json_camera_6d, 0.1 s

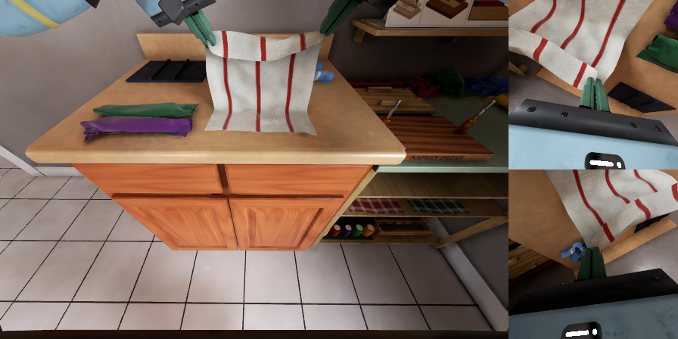R 147 -284 335, -24 4 97, -95 -21 -23, 2. L -96 -275 356, 26 6 96, -95 16 25, 2. Base. Head 0 49. Camera 1157, 0 -66 -75
{"right": {"position": [0.147, -0.284, 0.335], "rotation": [-0.196, 0.976, -0.093, -0.951, -0.212, -0.225], "gripper": 0.002}, "left": {"position": [-0.096, -0.275, 0.356], "rotation": [0.139, 0.986, -0.096, -0.954, 0.159, 0.253], "gripper": 0.002}, "base": [0.000, 0.000, 0.000], "head": [0.001, 0.848]}

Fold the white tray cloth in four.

{"right": {"position": [0.147, -0.288, 0.359], "rotation": [-0.200, 0.974, -0.110, -0.948, -0.221, -0.227], "gripper": 0.000}, "left": {"position": [-0.096, -0.278, 0.379], "rotation": [0.142, 0.983, -0.116, -0.948, 0.169, 0.268], "gripper": 0.000}, "base": [0.000, 0.000, 0.000], "head": [0.003, 0.848]}
